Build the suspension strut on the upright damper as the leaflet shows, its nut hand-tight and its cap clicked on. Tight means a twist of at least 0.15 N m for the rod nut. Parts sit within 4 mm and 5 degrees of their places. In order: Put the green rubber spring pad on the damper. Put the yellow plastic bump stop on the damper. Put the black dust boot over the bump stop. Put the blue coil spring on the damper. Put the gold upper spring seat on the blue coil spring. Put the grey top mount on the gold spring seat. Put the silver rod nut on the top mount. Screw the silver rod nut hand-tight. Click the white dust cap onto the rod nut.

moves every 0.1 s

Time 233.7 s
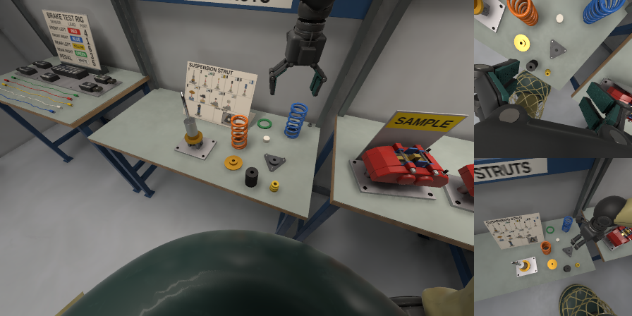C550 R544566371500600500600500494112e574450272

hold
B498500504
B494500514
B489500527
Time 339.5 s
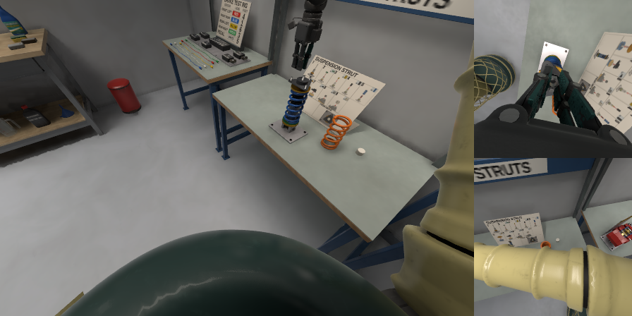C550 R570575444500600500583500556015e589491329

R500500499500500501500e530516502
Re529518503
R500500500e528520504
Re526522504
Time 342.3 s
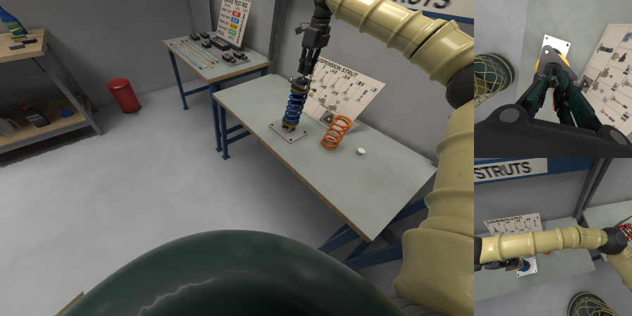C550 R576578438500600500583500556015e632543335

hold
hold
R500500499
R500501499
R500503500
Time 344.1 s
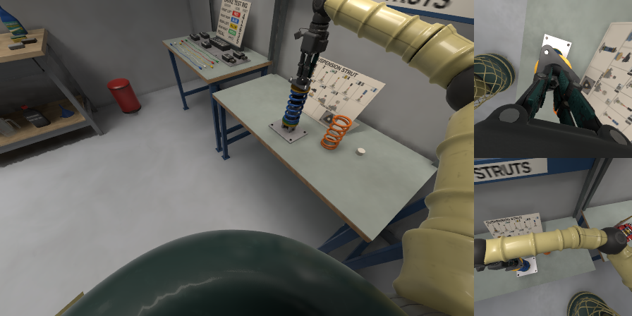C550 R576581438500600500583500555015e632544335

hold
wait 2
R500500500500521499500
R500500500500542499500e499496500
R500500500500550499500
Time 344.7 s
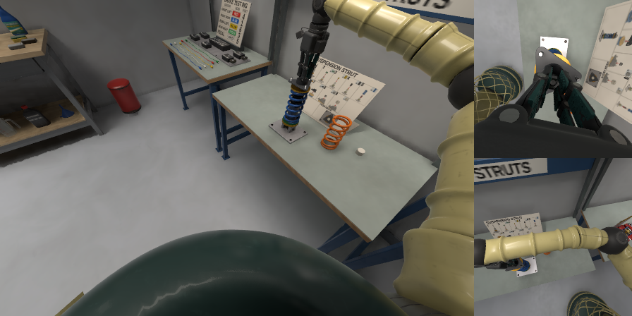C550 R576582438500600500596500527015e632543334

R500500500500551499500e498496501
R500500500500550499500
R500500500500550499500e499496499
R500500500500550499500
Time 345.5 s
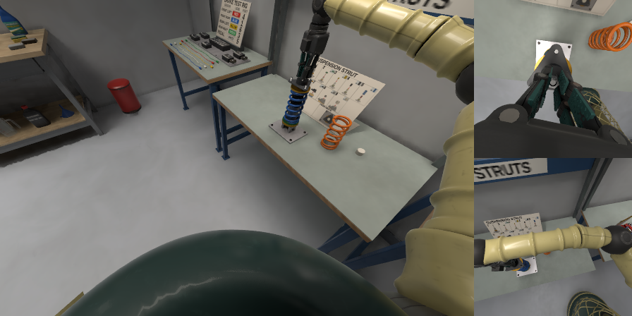C550 R576582438500600500532500405015e632539334

R500500500500551500500e499494499
R500500500500550499500
R500500500500546499500e499496499
R500500500500529500500
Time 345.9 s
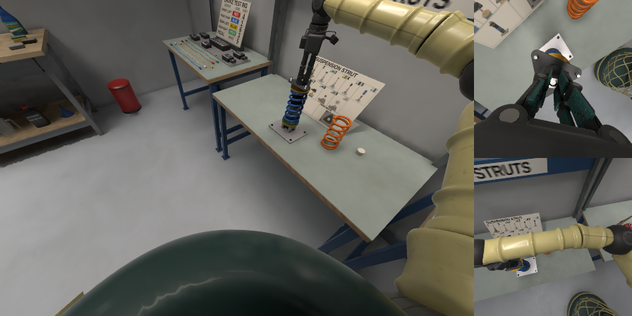C550 R576582438500600500459500409015e631536333

R500500500500511500500
hold
hold
R500500500500478500513
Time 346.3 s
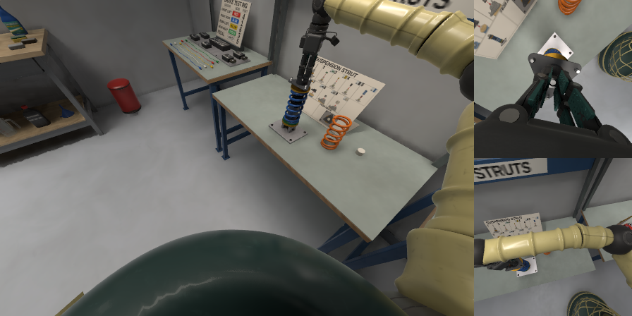C550 R576582438500600500451500413015e631536333

R500500500500456500500e501505501
R500500500500448500500
R500501500500447500500e501507501
R499499500500448500500
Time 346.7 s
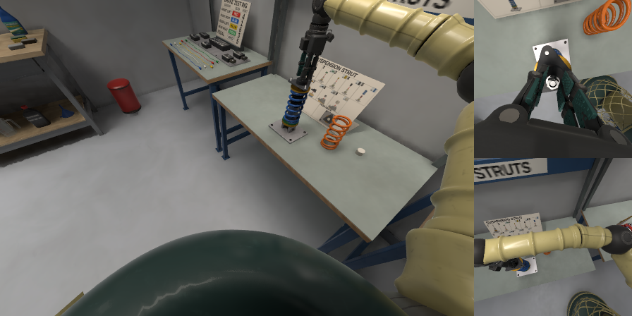C550 R576582438500600500520500402028e632538333

R499500499500448500500e501507502
R499499500500448500500
R499500500500448500500e501506501
R499500500500448501500e501508502
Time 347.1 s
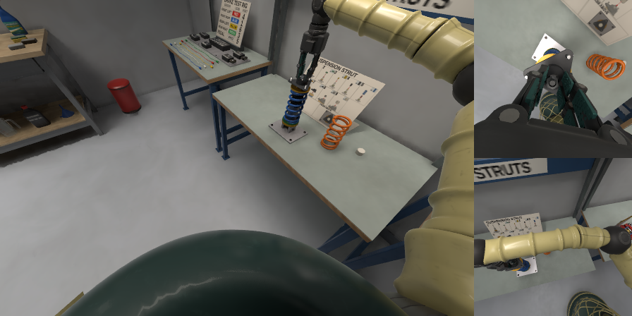C550 R576582438500600500584500445028e632541334

R500500499500448501500
R500499500500448500500e501505500
R499499499500449500500
R499500500500450500500e500506502
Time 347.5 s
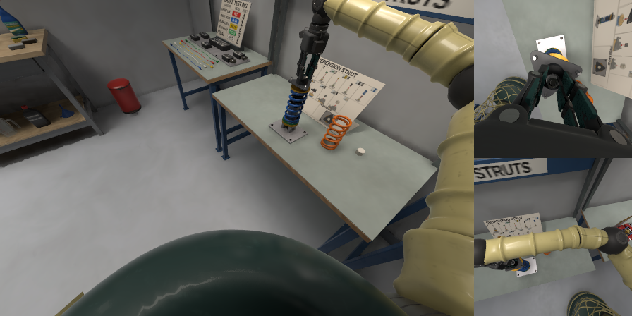C550 R575582438500600500598500521028e632543334

R500500500500451500500
R500500500500451500500e500505501
R499499500500450500500
R499499499500450500500e500505502
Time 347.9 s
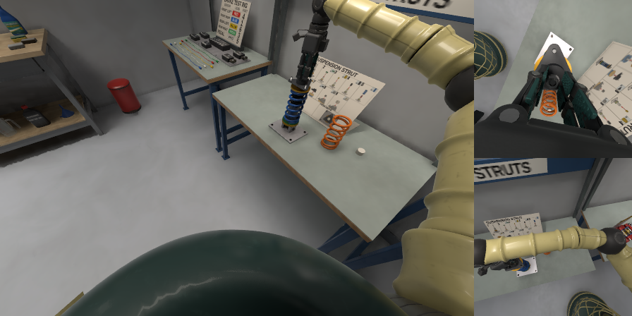C550 R576582438500600500557500582028e632544335

R499499499500451500500
R500500500500450501500e500505502
R500500500500450501500
R500500500500450500500e500505501
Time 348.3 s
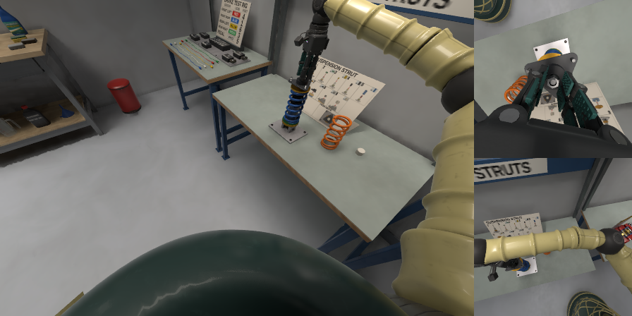C550 R576582438500600500486500599028e633546335

R499499500500451500500
R499500500500450500500e500505501
R499499499500450500500
R500500499500450500500e501503500
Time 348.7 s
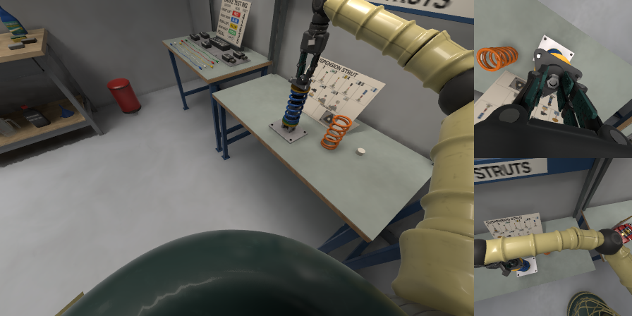C550 R576582438500600500422501562028e632548335

R500500500500451501500e500506502
R499500500500451501500
R499500500500453500500e499503502
R499499500500470500500
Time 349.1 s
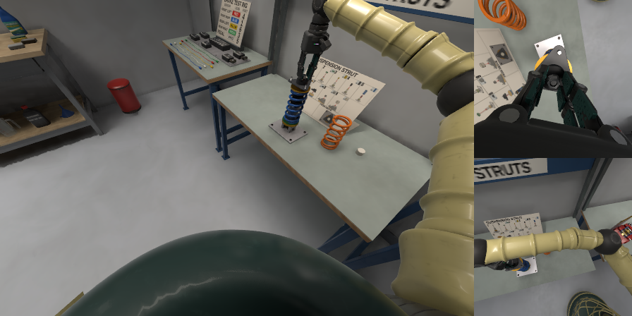C550 R576582438500600500400500494028e632549336

R499500500500488500500
hold
R500499499
hold
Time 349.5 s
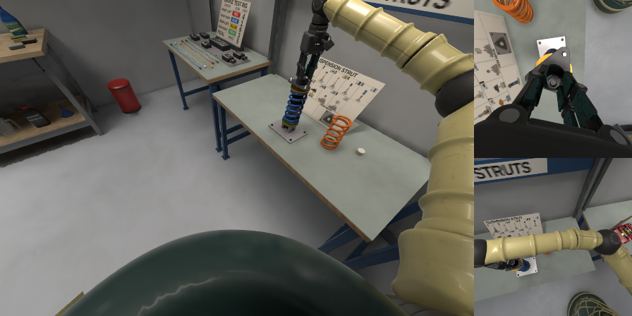C550 R576582438500600500401500483028e632550336

hold
R499500500500522500472e499478495
R499499500500544500500e496455490
R499497499500553499500e491443487
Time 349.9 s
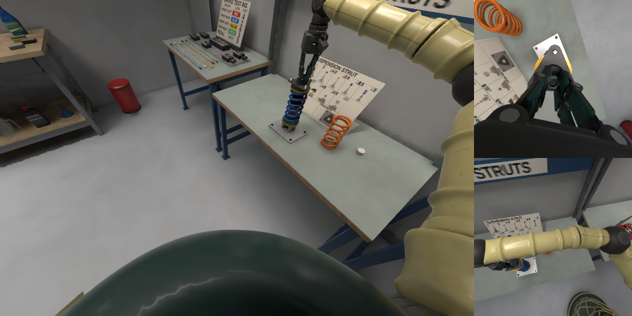C550 R575582438500600499403500525016e632540334

R499498500500554499500e484441488
R499498500500554499500e480445489
R500498500501553499500
R500498500500552499500
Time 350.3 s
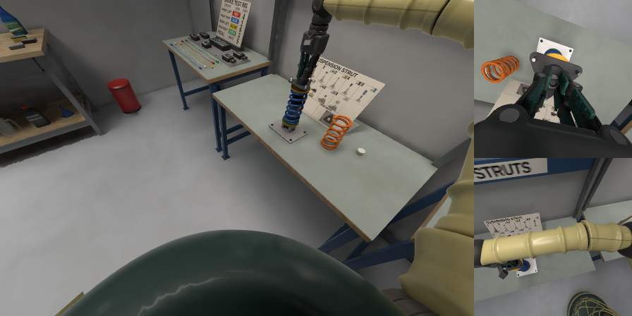C550 R576582438500600500451500587016e626519329

R500498500500552499500
R500498500500552499500e492487498
R500498500500552499500
R500498500500552499500e491487498
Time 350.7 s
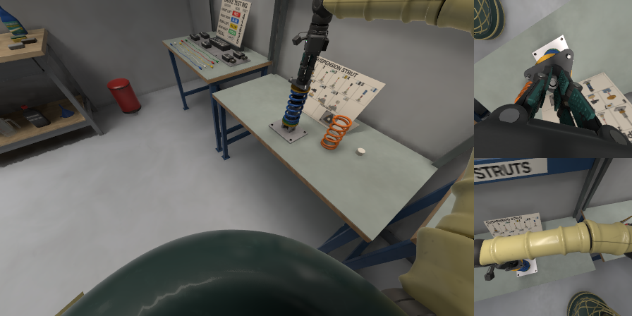C550 R576582438499600500528500596016e622513328

R500497500500552499500
R500497500500553499500e489486498
R500497500500554499500
R500497500500555499500e486485499
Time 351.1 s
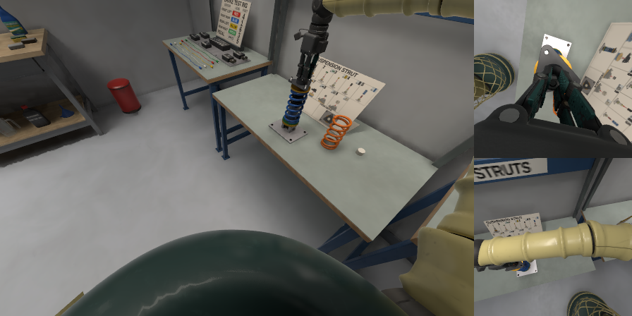C550 R576582438500600500589500546016e618507327

R499497500500555499500
R499497500500555499500e484484498
R499497500500555499500
R499497500500554499500e482484498
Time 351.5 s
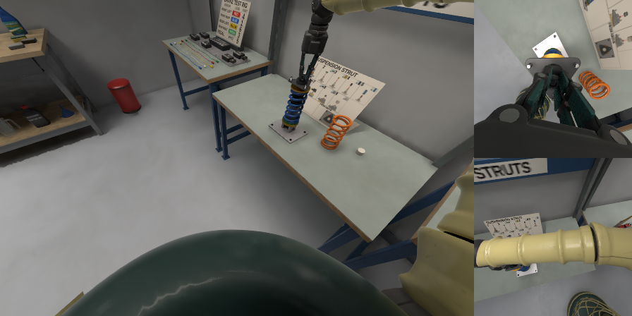C550 R575583438500600500594500466015e611501326

R499497500500554499500
R499497500500555499500e480484499
R499497500500555499500
R499497500500554499500
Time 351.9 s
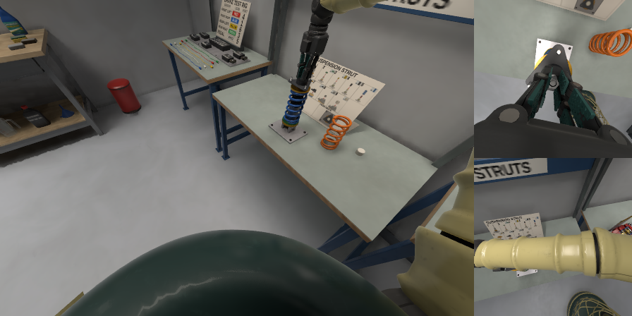C550 R575583438500600500548500412015e603494326

R499497500500554499500e475486499
R499497500500555499500
R499497500500555499500
R499497501500542499500e478490500
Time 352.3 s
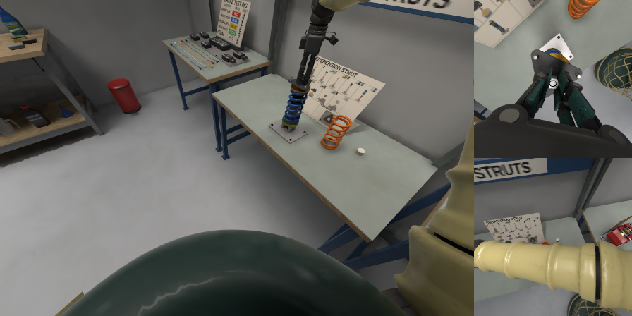C550 R576583438500600500460500408015e592488325

R499497501500520499500
hold
hold
R499500500500500500500
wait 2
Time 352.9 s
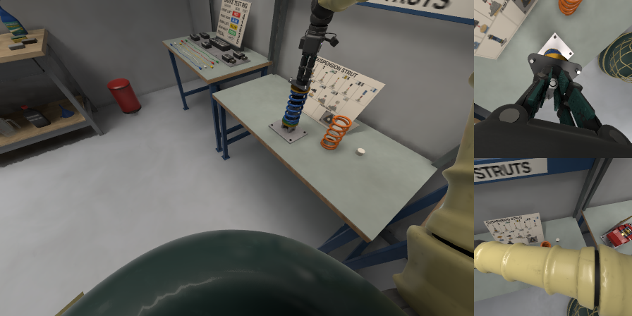C550 R576583438500600499450500413015e589487326

hold
R499500500500500500500
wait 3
R499500500500495500513
R499498500500476500500
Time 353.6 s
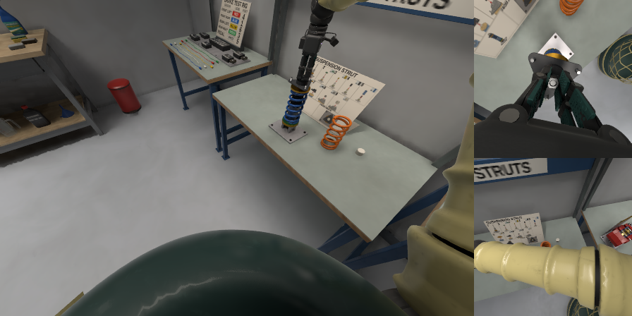C550 R576583438500600500457500410026e589487326

R499498500500456500500e523509500
R501499500500447500500
R501500500500445501500
R499500500499445500500e525516502
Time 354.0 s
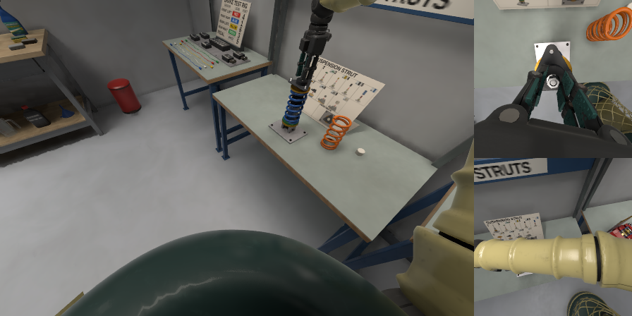C550 R576583438500600500534500406029e599492326

R499500500500445500500
R500500500500446500500
R500500499499446501500e521517502
R499500499499446500500
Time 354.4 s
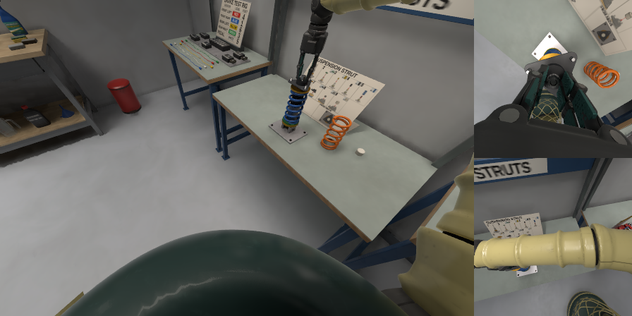C550 R576583438500600500592500461029e609499326

R500501500500445500500e518517502
R500499500500445501500
R500500500500445501500e515517503
R500500500500446500500
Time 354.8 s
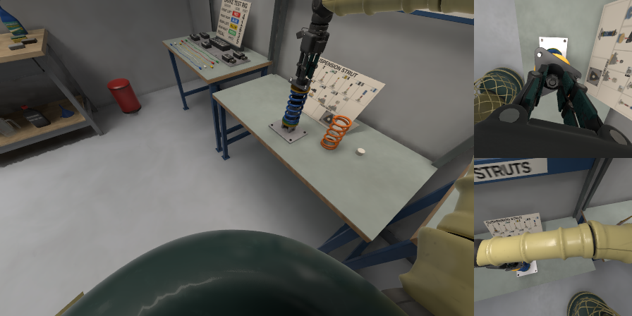C550 R576582438500600500590500543029e616505327

R499501500500446500500e512516503
R499499500500447500500
R500500499500448500500e511514503
R499500499499448500500
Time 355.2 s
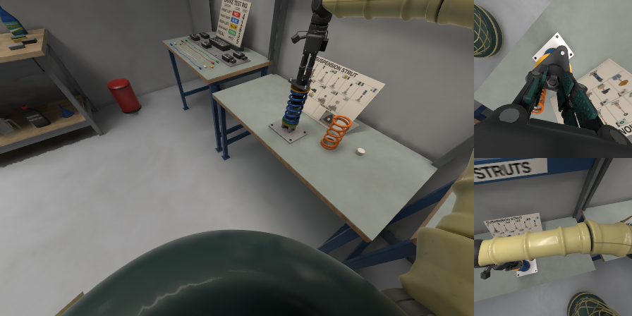C550 R576582438500600500532500595029e621512328

R499500500500448500500e509514503
R499500500500448500500
R500500500500448501500
R500500500500448501500e507513503
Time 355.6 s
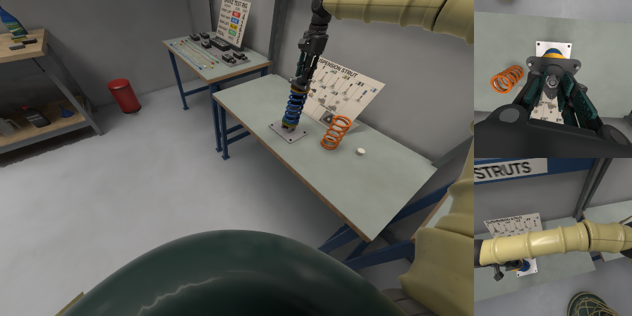C550 R576582438500600500456500590029e624517329

R500500499500448500500
R499500499500448500500e506513503
R499499500500448500500
R499500500500448500500
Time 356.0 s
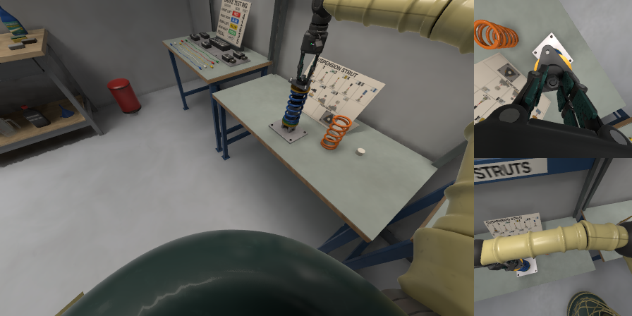C550 R576582438500600500405500531029e627522330

R499500500500448500500e504511503
R500500500499458500500
R500500500500478500500
hold
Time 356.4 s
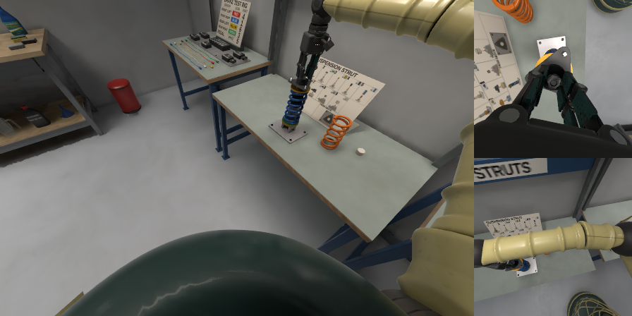C550 R576583438500600500401500483029e628525331

hold
hold
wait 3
R499500500
hold
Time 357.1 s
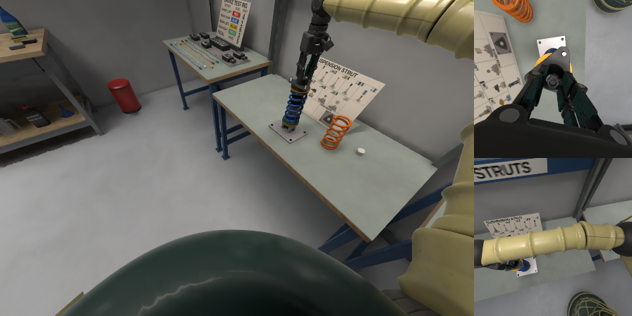C550 R575582438500600500401500483029e628525331

hold
hold
R500500499500522500472
R499500499500544500500
R499499500500551500500e490479497
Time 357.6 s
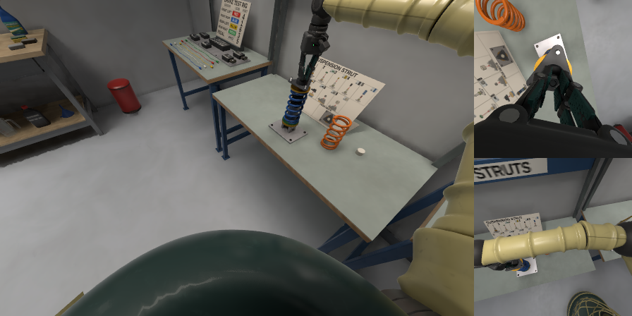C550 R575583438500600500400500506016e627523330

R499499500500552500500
R500499500500552499500
R500498500500552499500e492488498
R500498500500552499500
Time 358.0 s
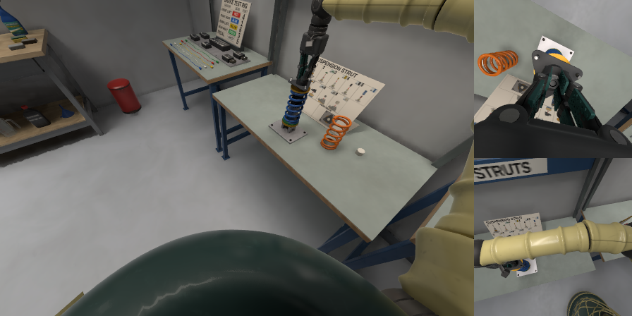C550 R576583438500600500441500581015e623516329

R500498500500552499500
R499498500500553499500e491487498
R499498500500552499500
R500498500500552499500
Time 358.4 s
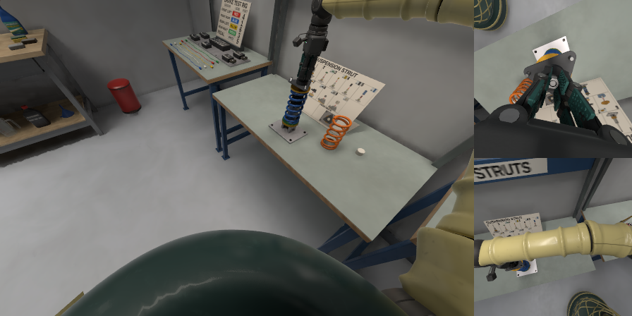C550 R575583438500600500516500599015e619510328

R500498500500554499500e488485497
R500498500500555499500
R500498500500555499500
R499498500500555499500e484484498
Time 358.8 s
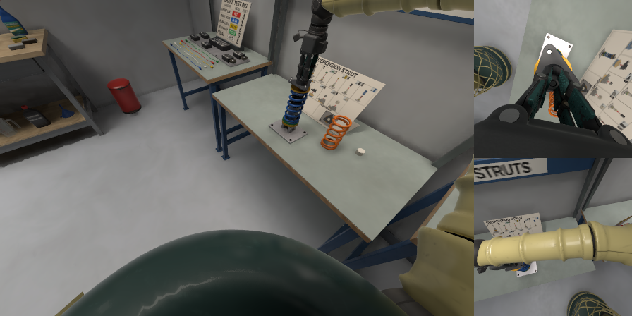C550 R575583438500600500584501555015e613503327

R499498500500554499500
R499498500500554499500
R500498500500555499500e481484498
R499498500500555499500
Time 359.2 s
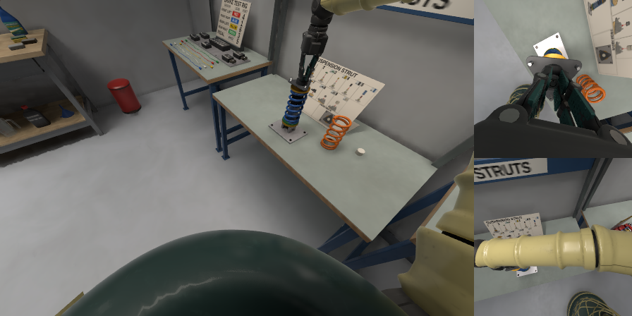C550 R576583438500600500597500476015e606497326

R500498500500554499500e477485498
R499498500500555499500
R499498500500555499500e474486499
R499498500500554499500
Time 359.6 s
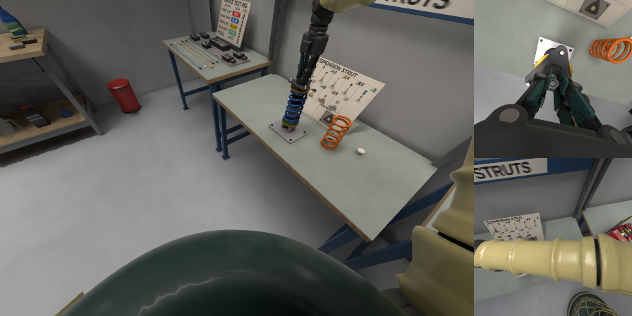C550 R576583438499600500547500412015e596490325

R499498500500554499500e472487500
R499498500500555499500
R499498500500554499500
R499498500500542499500e476494500
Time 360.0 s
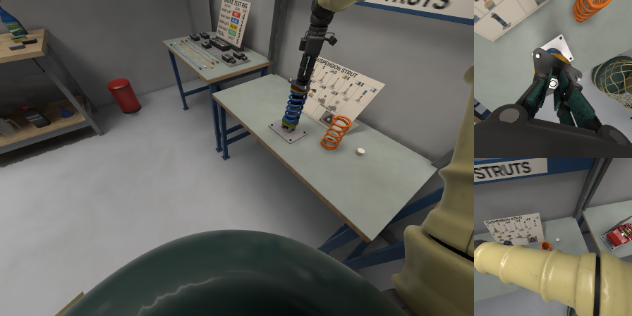C550 R576584438500600500467500405015e583485325

R499497500500520499500
hold
R500497500500500500500
hold
